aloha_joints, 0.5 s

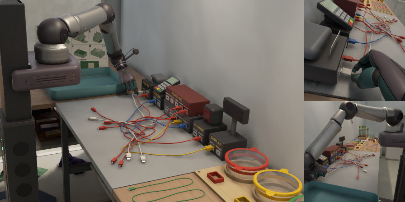R joints -37 86 20 51 121 -81 3, 542 301 30, 39 -8 -92, -19 -98 1, 0, tips 11 45 122, 16 59 126, 6 45 63, -10 43 56, -22 42 51. Torso joints 810. Base. Camera -309 -1652 799, 41 84 -36, 91 -42 4
[-0.652, 1.493, 0.350, 0.898, 2.112, -1.406, 0.044, 0.00, 0.011, 0.045, 0.122, 0.016, 0.059, 0.126, 0.006, 0.045, 0.063, -0.010, 0.043, 0.056, -0.022, 0.042, 0.051, 0.810, 0.000, 0.000, 0.000]

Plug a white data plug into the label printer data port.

[-0.638, 1.485, 0.352, 0.901, 2.097, -1.388, 0.014, 0.00, 0.019, 0.067, 0.112, 0.022, 0.030, 0.112, 0.006, 0.045, 0.063, -0.010, 0.043, 0.056, -0.022, 0.042, 0.051, 0.810, 0.000, 0.000, 0.000]
